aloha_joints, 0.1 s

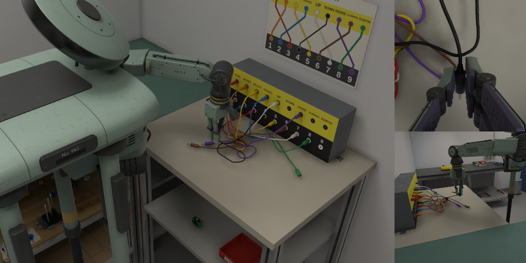R joints -66 107 82 120 -107 -89 -144, 632 33 80, 1 3 -100, -100 1 -1, 12. Torso joints 618. Base. Camera -312 -833 997, 57 58 -58, 73 -68 3
[-1.158, 1.873, 1.435, 2.098, -1.874, -1.557, -2.521, 0.10, 0.618, 0.000, 0.000, 0.000]

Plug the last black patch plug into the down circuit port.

[-1.034, 1.894, 1.377, 1.964, -1.905, -1.644, -2.175, 0.00, 0.618, 0.000, 0.000, 0.000]
